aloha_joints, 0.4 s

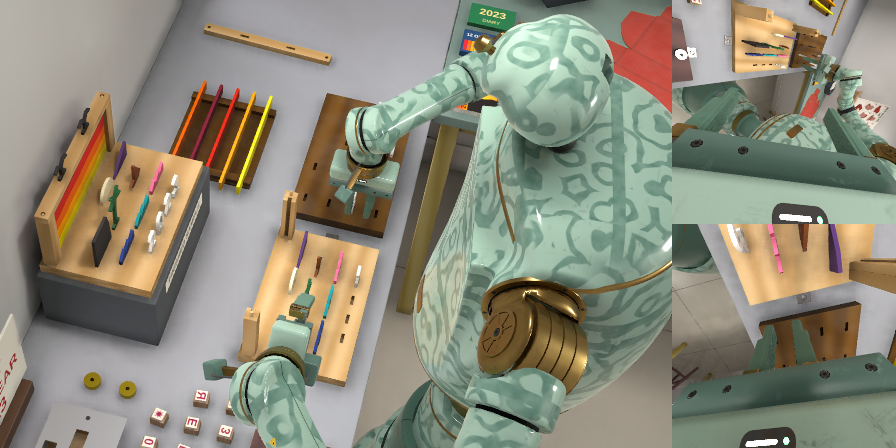R joints -3 50 -30 125 71 -108 -5, 256 -282 76, 0 -1 -100, 100 -9 0, 22. L joints 32 62 -40 128 125 -75 60, 314 140 298, -9 -77 -64, -7 -63 77, 110. Torso joints 467. Base. Camera 269 944 1628, 1 -61 -80, -99 -13 9
[0.558, 1.085, -0.700, 2.229, 2.177, -1.310, 1.053, 1.00, -0.061, 0.865, -0.526, 2.176, 1.247, -1.889, -0.096, 0.20, 0.467, 0.000, 0.000, 0.000]

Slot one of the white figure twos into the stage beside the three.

[0.558, 1.085, -0.700, 2.228, 2.177, -1.311, 1.052, 1.00, -0.126, 0.944, -0.427, 2.040, 1.242, -1.682, -0.336, 0.20, 0.467, 0.000, 0.000, 0.001]
